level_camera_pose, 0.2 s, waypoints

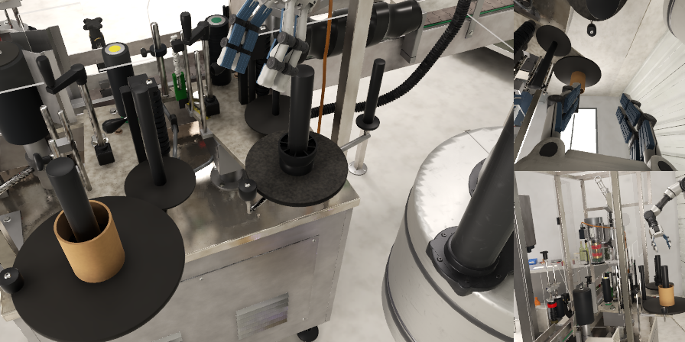R -7 423 592, -38 77 -51, 64 -18 -75, 76. Camera 1755, 0 73 68, 100 1 0
R498606398462577449564482425076

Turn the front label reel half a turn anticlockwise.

R505607406474592472561494421076
